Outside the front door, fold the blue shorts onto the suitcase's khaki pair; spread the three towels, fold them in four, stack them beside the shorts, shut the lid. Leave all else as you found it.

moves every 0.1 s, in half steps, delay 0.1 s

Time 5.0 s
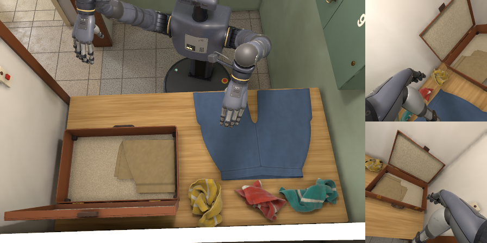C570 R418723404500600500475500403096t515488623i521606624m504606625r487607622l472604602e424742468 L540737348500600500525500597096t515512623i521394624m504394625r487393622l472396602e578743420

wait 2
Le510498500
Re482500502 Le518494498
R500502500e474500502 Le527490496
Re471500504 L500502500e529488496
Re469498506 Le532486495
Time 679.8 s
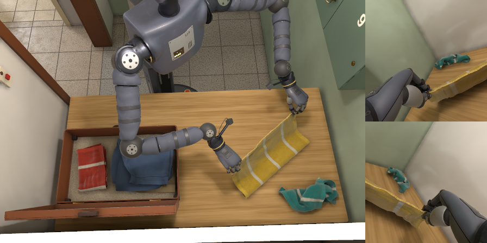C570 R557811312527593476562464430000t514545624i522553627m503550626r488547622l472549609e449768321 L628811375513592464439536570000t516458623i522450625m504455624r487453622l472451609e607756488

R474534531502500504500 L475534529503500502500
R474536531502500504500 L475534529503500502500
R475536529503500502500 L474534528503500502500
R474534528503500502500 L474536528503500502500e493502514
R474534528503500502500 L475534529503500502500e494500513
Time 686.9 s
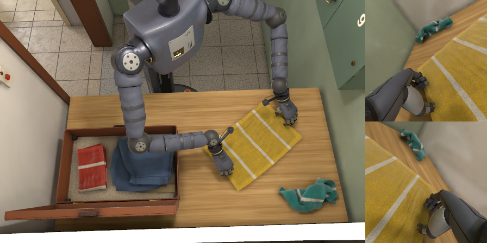C570 R549844319500600499561499421044t515517624i521576626m504577625r487577621l472579609e455777327 L625844378502600498439503579044t515483625i521424625m504423626r488424621l473421609e606764474

R500510500 L500510500
R500508500 L500506500
Re502496497 L500504500
hold
hold
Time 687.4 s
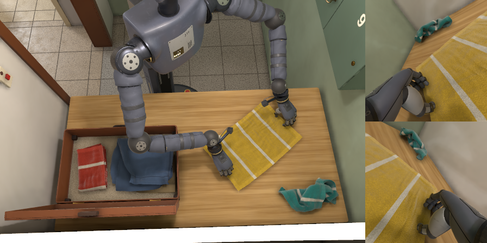C570 R549846319501600498561498421044t515517624i521576625m504577625r487577621l472579609e456777328 L625845378502600498439503579044t515483625i521424625m504423626r488424621l473421609e606766473

Rt500505500i500495500m500496500r500496500l500496500 Lt500495500i500504500m500505500r500504500l500505500
Rt500506500m500495500l500495500 Li500505500m500506500r500505500l500506500
Ri500495500r500496500 L502504501t500495500i500505500l500506500
Rt500505500i500494500m500495500r500496500l501495500 Lt500495500i500505500m500506500r500505500l500505500
Rt500505500i500494500m500495500r500496500l501495500 Lt500495500i500505500m500506500r500505500l500505500
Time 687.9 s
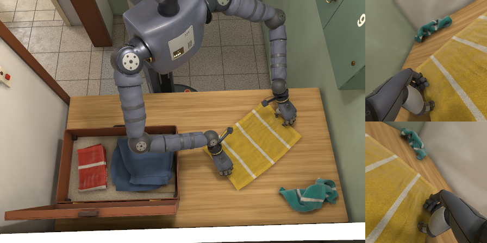C570 R549846319501600498561498421036t515521624i521572626m504572625r487572621l472574609e456777327 L625845378502600498439503579036t515480625i521428625m504429626r488428621l473427609e606766473

Ri500494500m500495500r500496500l500495500 Lt500495500i500505500m500506500l500505500
Rt500505500i500494500m500495500r500496500l500495500 Lt500494500i500505500m500506500r500505500l500505500
Rt500505500i500494500m500495500r500496500l500495500 Lt500494500i500505500m500506500r500505500l500505500
Rt500505500i500494500m500495500r500496500l500495500 Lt500494500i500505500m500506500l500504500
Rt500506500i500493500m500495500r500496500l500495500 Lt500493500i500506500m500506500r500505500l500504500
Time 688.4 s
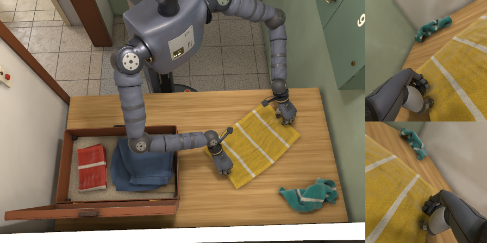C570 R549845319501600498561498421022t515527625i521563626m504564625r487566621l472566609e456777327 L625845378502600498439503579022t515473625i521436626m504438626r488436621l473435609e606766473

Rt500506499i500493499m500495500r500496500l500495500 Lt500493500i500506500m500506500r500505500l500504500
Rt500506499i500493499m500495500r500496500l500495500 Lt500493499i500506499m500506499l500504500
Rt500506499i500493499m500495500r500496500l500495500 Lt500493499i500506500m500507499r500505500l500504500
Rm500495500r500496500l500495500 Lt500493499i500505500m500506499r500505500l500504500
Rt500505500i500495500m500495500r500496500l500494500 Li500505500m500506500r500505500l500504500
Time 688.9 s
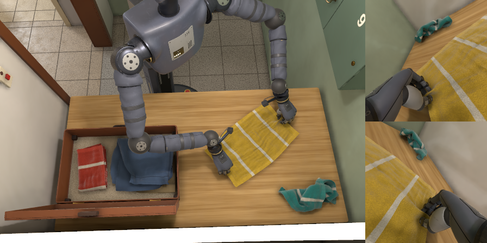C570 R549846319501600498561498421009t515532624i521555626m504557625r487560621l472558609e456777327 L625845378502600498439503579006t515466625i521444626m504446626r488443622l472441609e606766473

Rt500503500i500494500m500495500r500496500l500494500 Lt500499499i500507499m500507499r500505500l500504500
Rt500501500i500493499m500494500r500496500l500494500 Li500507499m500507499r500505500l500504500
Ri500493498m500493499r500496500l501495500 Lt500498499i500507498m500502498r500505500l500504500
Ri499496499m500492499r500496500 Lt501487497i499505498m501504498r500505500l500506500
R497506501t501513497i499493498m500496498r500492500 Lt503469489i498513494m501508495
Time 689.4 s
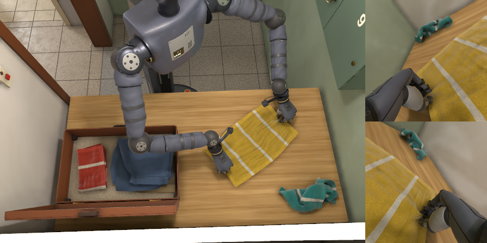C570 R549845319501600498561498421007t515530625i522550626m504553627r487554621l472550610e456777327 L626845378502600497439503579004t515468625i521450626m503449626r488451622l472447609e606766473

Rt503531489i498485494m501492495 Lt506456478i498521489m501513493
Rt505545477i497477488m501489492 Lt507454474i498524487m502515492
Rt506547473i497474486m501487492 Li499525486
Rt506547473m502488493 Lm498516491
Lt506456473i497527486m503516491
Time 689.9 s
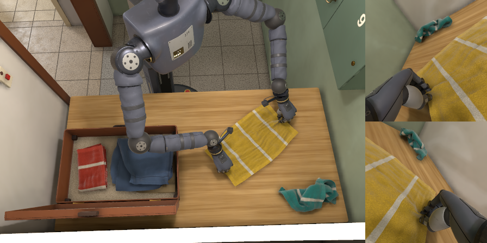C570 R549845319501600498561498421000t516534625i521550626m504549625r487547621l473549609e456777327 L625845378502600497439503579000t516463624i521448626m502450626r488453622l472451609e606766473

Lt506456474m503515492
Ri496473485m500487493
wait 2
Rt505546473
R500504500 L500504500
R500500500500500500500 L500500500
R498494499 L500494500
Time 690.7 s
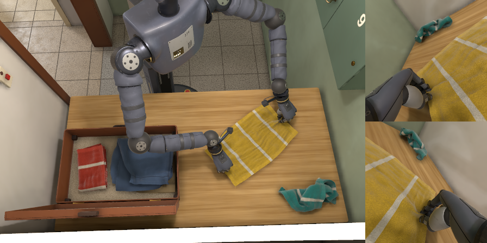C570 R549845319500600498561498421000t516535625i522550626m506549625r487547621l473549609e456777327 L625845378502600497439503579000t516463624i522448626m504450626r488453622l472451609e606766473

R498488499498500499500 L500488500m502516491
R498480499 L500482500
R499474502498500499500 L499476502498500499500e508484506
R500470500497500498500 L499470502
R500464500 L502464501498500499500
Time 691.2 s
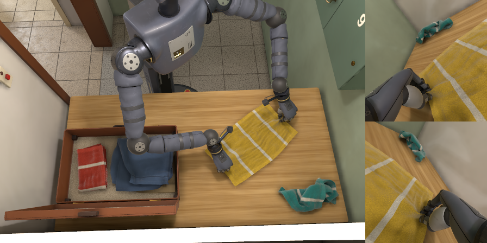C570 R549841319501600497561497421000t516535625i522550626m506549625r487547621l473549609e455776326 L625841378502600497439503579000t516462624i522448626m503450626r488453622l472451609e607763474

R500460500 L502460501498500499500
R498456499498500499500 L500458500
R498456499 L500456500498500499500
R500456500498500499500e497480486 L499456502
R503456499498498499500 L498454503498500499500
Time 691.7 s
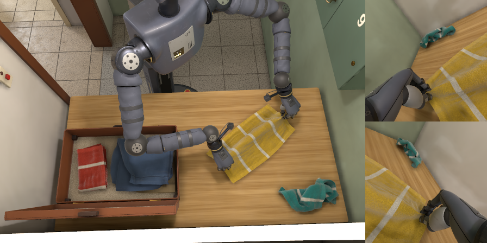C570 R549831319503600496561495421000t517535625i522550626m506549625r487547621l473549609e453773324 L626831378503600496439505579000t516462624i522448626m503450626r488453622l472451609e608759477

R505456496497498498500 L499454504498498496500
R507454493496494495500 L497456508496494495500
R512454489494490494500 L494454513493490496500
R518454488492488494500 L492454516493488496500
R519456486492488494500 L492456519493488493500
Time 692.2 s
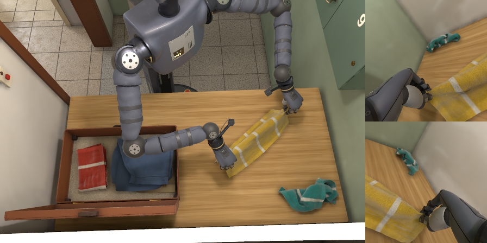C570 R551818317506599492564490424000t517535625i522551626m506549625r487547621l473549609e452768321 L625818380507599492436510576000t516462624i522448626m503450627r488453622l472451609e609755482

R523462487493488493500 L492462519493488493500
R529468486494486491500 L490470522493488493500
R535476487494484491500e510484492 L488478525493486493500
R539486488492482490500 L487486530494484491500
R546492490492482490500 L488492533492484490500
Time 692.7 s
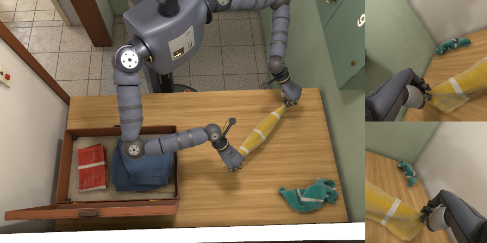C570 R558809313514598487572481434000t517535625i522551626m506549625r487547621l473549609e454764319 L623809386515598486428520567000t516462624i522448626m503450627r488453622l472451609e608752488

R546496490492482490500 L488496533492484490500e494498520
R547494491492482490500 L486496532494484491500e496496517
R547496491492482490500 L486496532494484491500
R547498491493480488500 L486500532492484490500
R547500495493480488500 L487502527495486489500
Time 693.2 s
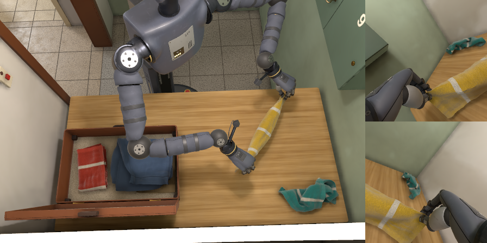C570 R571807310526595483580470449000t517535625i522551626m506549625r487547621l473549609e459763319 L620807394526595483421531553000t515462624i522448626m503450627r488453622l472451609e607752493

R547502498495482489500 L486504524497486491500
R549504499495480489500 L485504522497486491500
R547504498496480488500 L488506521495486489500
R549504499498480489500 L487506520495486489500
R548504501497482491500 L485504522497486491500
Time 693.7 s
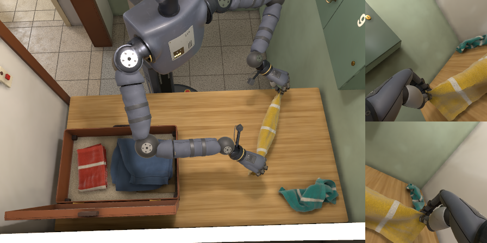C570 R585808310538591485585459466000t517536624i522551626m506549625r487547621l473549609e466763320 L617808401537591482418541541000t515461624i522447626m503450627r488453622l472451609e605756495

R549504499495482489500 L485504522497486491500
R543506500497482491500 L488506518496488492500
R533502501498486492500 L491504513496490492500
R520500499499492494500 L494502508
R507500500 L497500505499496497500
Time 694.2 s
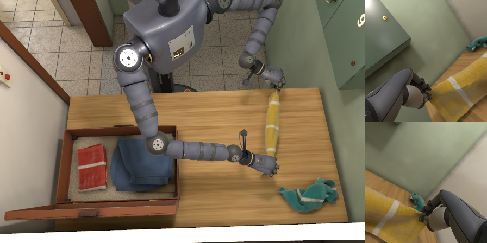C570 R597809310548587490585451481000t517536624i522551626m506549625r487547621l473549609e476761322 L614809406546587483418549529000t515461624i522447626m503450627r488453622l472451609e602761494

hold
hold
hold
hold
hold
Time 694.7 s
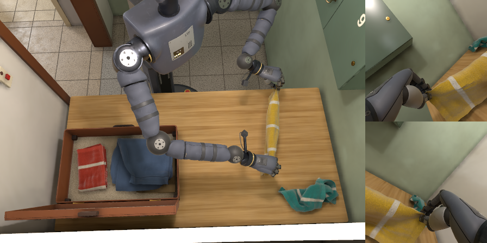C570 R598809310549587490585450482000t517536624i522551626m506549625r487547621l473549609e477760322 L613809407548586484418550527000t515461624i522447626m503450627r488453622l472451609e602762494

hold
hold
hold
hold
hold
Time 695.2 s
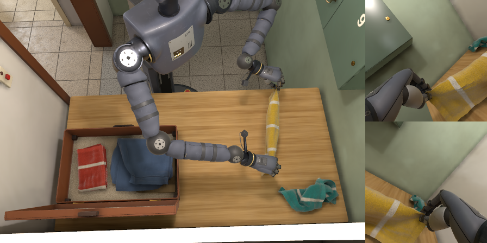C570 R598809310549587490585450482000t517536624i522551626m506549625r487547621l473549609e477760322 L613809407548586484418550527000t515461624i522447626m503450627r488453622l472451609e602762493

hold
hold
hold
hold
hold
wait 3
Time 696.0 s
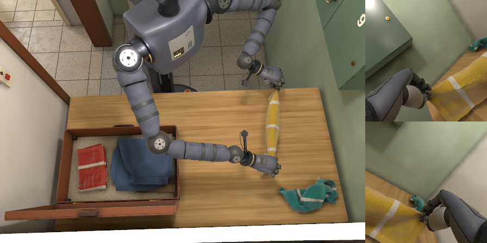C570 R598809310549587490585450482000t517536624i522551626m506549625r487547621l473549609e477760322 L613809407548586484418550528000t515461624i522447626m503450627r488453622l472451609e602762493

hold
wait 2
R496506499498500499500 L496506499
R490512500498500496500 L490512500499500497500
R483520503499498494500 L483520503499500494500
R481524504498498492500 L481526504497500493500
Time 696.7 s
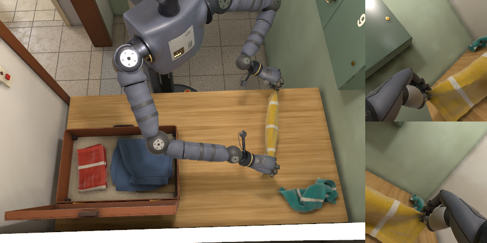C570 R597811310550586489584449482000t517536624i522551626m506549625r487547621l473549609e476763323 L612810407549586484419551527000t515461624i522447626m503450627r488453622l472451609e602763493

R479528503498500492500 L478528504497500493500
R476528503499500494500 L476528503499500494500e492520490
R475522505 L475524505501500498500
R473520504499500502500 L473520504501500503500
R472520505501500506500 L471520504501500506500
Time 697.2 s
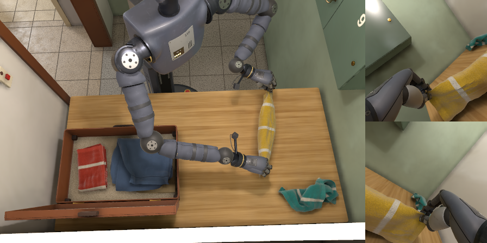C570 R591817311554583489582445483000t517536624i522552626m506549625r487547621l473549609e469772327 L606818408552584483421555527000t515461624i522447626m503450627r488453622l472451609e599769491

R471518504501500506500 L471520504
R472518505501500506500 L471518504502500504500
R471520504 L471518504501500506500
R471520504502500504500 L471518504501500506500
R471520504501500506500 L471518504502500504500
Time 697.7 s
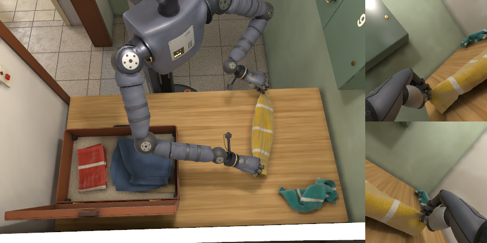C570 R583823312550586489584449483000t517536624i522552626m506549625r487547621l473549609e462774326 L598823409548586484418551528000t515461624i522447626m503450627r488453622l472451609e596773490

R472518505501500506500 L472518505504500505500
R471518504501500506500 L472520505503500507500
R472518503503500507500 L472520505503500507500
R473520504502498508500 L472520505503500507500
R473518504500500507500 L471520504503500507500e493512493
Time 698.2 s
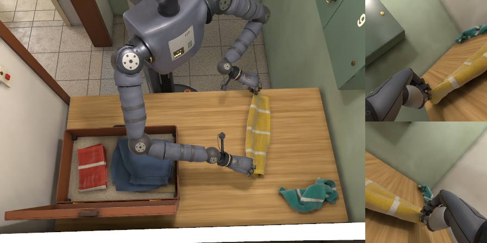C570 R575828314545589491587454482000t517536624i522551626m506549625r487547621l473549609e457774326 L590828410543589486416546529000t515461624i522447626m503450627r488453622l472451609e593777489

R472520505501500506500 L472518503501500506500e494512491
R471520504501500506500 L473518504501500506500
R471520504503500507500 L472520505503500507500
R473520504503500507500e487492494 L473520504503500507500
R473522504501500506500e486494495 L473522504501500506500
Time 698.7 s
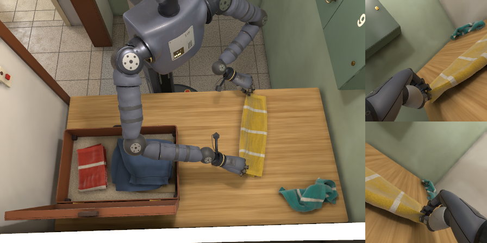C570 R568834315540591492589459481000t517536624i522551626m506549625r487547621l473549609e452774325 L582834411538592487413540530000t515461624i522447626m503450627r488453622l472451609e590781487

R475522505501500506500 L473522504501500506500
R474522507501500506500 L473522504502500504500
R475522505501500506500 L473522504502500504500
R476522503501500506500 L474522502501500506500
R479518503 L481518504501500506500
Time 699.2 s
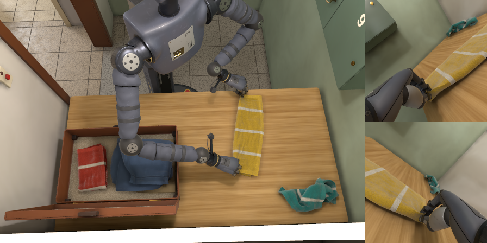C570 R561840316535593493591464481000t517536624i522551626m506549625r487547621l473549609e448773325 L575840412534593489412536530000t515461624i522447626m503450627r488453622l472451609e586785486

R486514503501498503500 L486514503502500504500
R493508503
L497502501
R498500499
hold
